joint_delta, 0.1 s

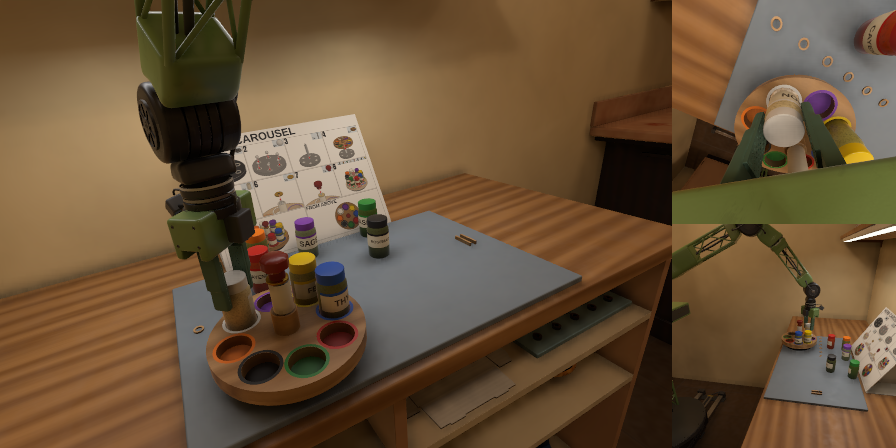R joints -14 57 83 1 40 -32, 965 227 99, -1 1 -100, 71 -70 -1, 43. Torso joints 816. Base. Camera 512 258 372, 84 -37 -39, -44 -89 -11

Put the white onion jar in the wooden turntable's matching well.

R500503500500497500494 B500500500
